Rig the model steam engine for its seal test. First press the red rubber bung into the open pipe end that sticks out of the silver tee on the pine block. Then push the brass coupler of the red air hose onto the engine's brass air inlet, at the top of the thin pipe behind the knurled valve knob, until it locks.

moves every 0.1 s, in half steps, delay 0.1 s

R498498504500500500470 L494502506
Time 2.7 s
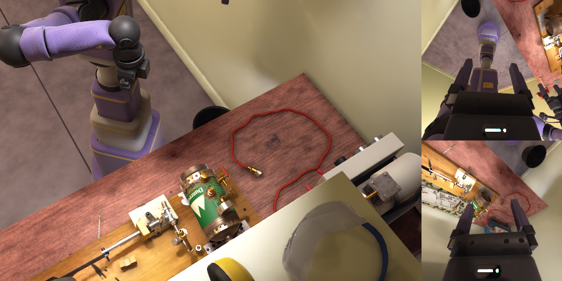C561 R466714403500600500524500597068e410673399 L522692462500600500476500403068e486669498

R494508500500496500500
R488522496500490500500
R486546490500478500500
R486572486498466500500
R496588490498460500500
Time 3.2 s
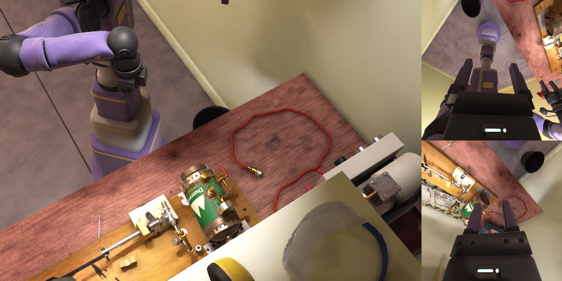C561 R464724400500600500507500600038e408681396 L522692462500600500476500403068e486669498

R510596500500456500500
R522598508500456500500
R530598514498456500500
R536596519498454500500
R540594521500454498500
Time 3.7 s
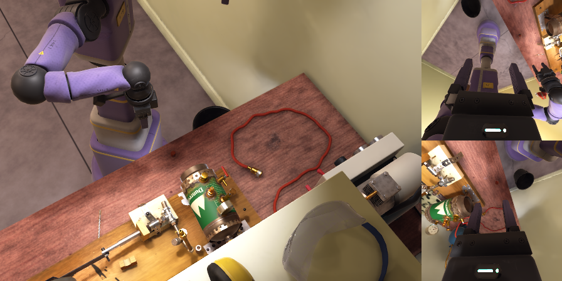C561 R471752402499600500465500594038e417698388 L523692462500600500476500403068e486669498

R540594523500456498500
R538594525498456498500
R536596525498456500500
R534596522498456500500
R530598520500456498500
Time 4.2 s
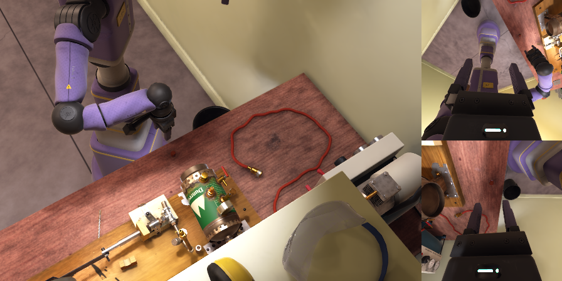C561 R482779407499600500429500570038e429729391 L522692462500600500476500403068e486669498

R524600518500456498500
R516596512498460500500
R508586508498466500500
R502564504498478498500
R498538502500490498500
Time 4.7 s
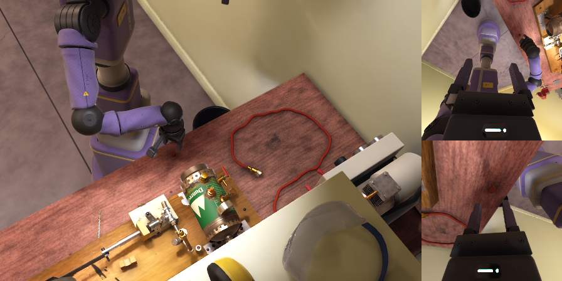C561 R487803410500600500409500542038e434741398 L523692462500600500476500403068e486669498

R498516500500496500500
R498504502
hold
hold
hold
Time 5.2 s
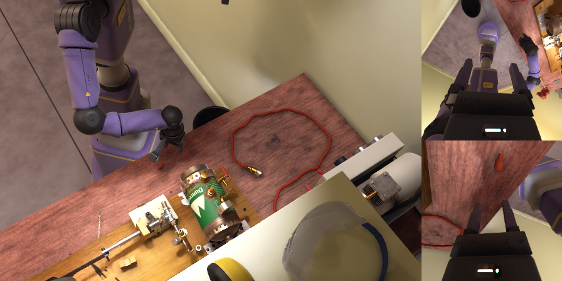C561 R487806410500600500408500540038e434742399 L522692462500600500476500403068e486669498

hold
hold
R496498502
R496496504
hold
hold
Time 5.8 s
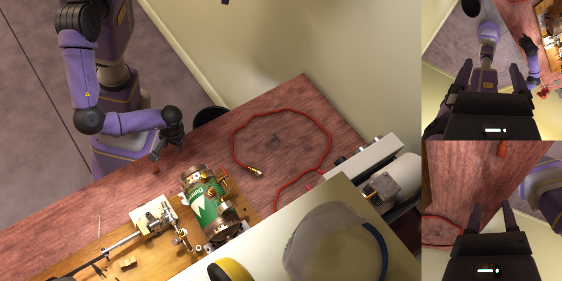C561 R487805410500600500408500540038e434742399 L522692462500600500476500403068e486669498

R496498500500502500494
R486498490500508500500
R474500478500516500500
R461508461500526500500
R451518449500536498500
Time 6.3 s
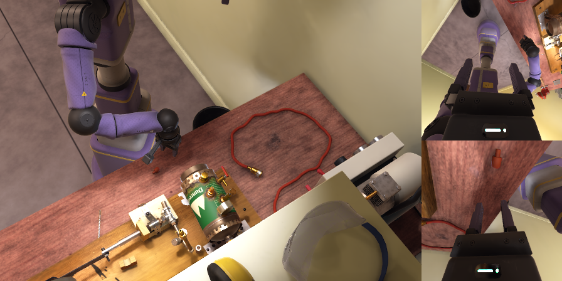C561 R481806405500600500414500551032e429739396 L522692462500600500476500403068e486669498

R457532453500536498500
R469542466500530500500
R482540486500518502500
R494534498498508500500
R498524502
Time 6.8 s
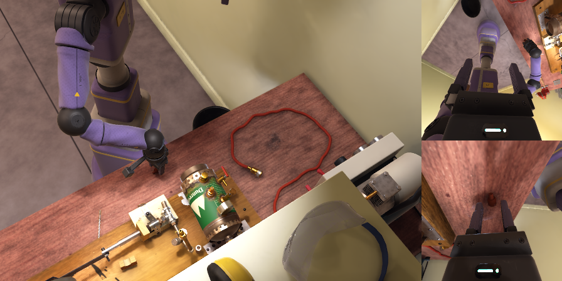C561 R474817397500600500428500569032e426741397 L522692462500600500476500403068e486669498

R498512502500500500468
hold
R498500502
hold
hold
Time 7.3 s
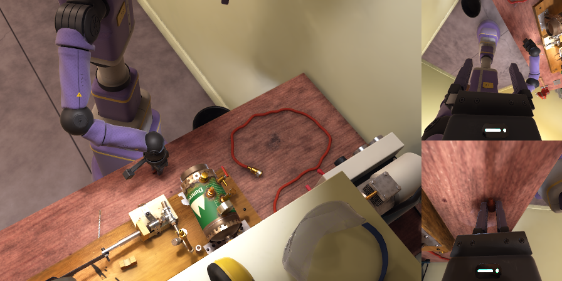C561 R474819397500600501428500569014e426742398 L522692462500600500476500403068e486669498

hold
R498488502498496500500
R496474498498492500500
R492452488498480500500
R492434474498466500500
R493428458498454502500
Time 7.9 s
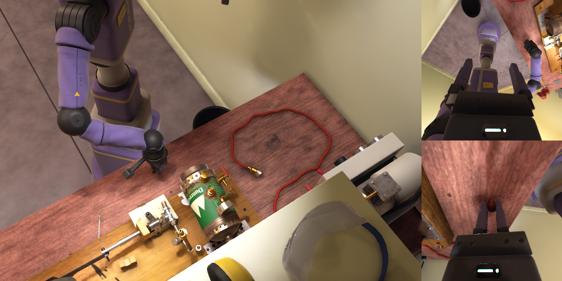C561 R473811394500600499420501561014e424734394 L522692462500600500476500403068e486669498

R497430444496446502500
R509442432496444500500
R523460426496444500500
R531482430496450500500
R531498442496460500500
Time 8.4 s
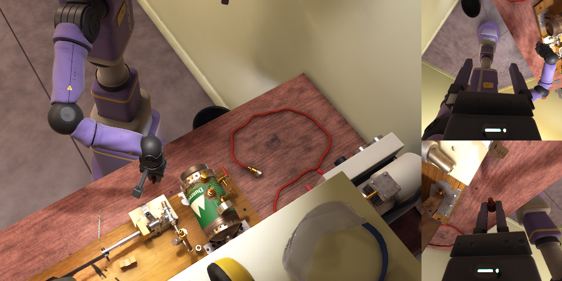C561 R476797376501600497401501514014e427728390 L522692462500600500476500403068e486669498

R519504464496476500500
R506506484496490500500
R500502496498496500500
hold
R498498504
